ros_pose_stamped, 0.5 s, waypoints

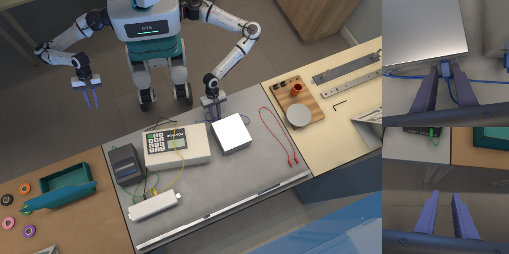R 409 -332 210, 42 -11 -90, 13 -98 18, 24. L 515 296 57, 43 10 -90, 23 -97 1, 26. Base. Camera 1049 100 1458, -34 3 -94, 14 99 -1
right_pose: {position: {x: 0.4094, y: -0.3319, z: 0.2098}, orientation: {x: 0.971, y: 0.084, z: 0.211, w: 0.074}}
right_gripper: {position: 0.0241}
left_pose: {position: {x: 0.5151, y: 0.2958, z: 0.0574}, orientation: {x: -0.967, y: -0.113, z: -0.226, w: 0.023}}
left_gripper: {position: 0.0264}
base: {forward: 0.0000, left: 0.0000, turn_left: 0.000}

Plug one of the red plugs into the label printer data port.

right_pose: {position: {x: 0.4100, y: -0.3312, z: 0.2105}, orientation: {x: 0.971, y: 0.085, z: 0.211, w: 0.074}}
left_pose: {position: {x: 0.5039, y: 0.2942, z: 0.0800}, orientation: {x: -0.968, y: -0.113, z: -0.224, w: 0.024}}
left_gripper: {position: 0.0298}
base: {forward: 0.0005, left: -0.0001, turn_left: 0.000}
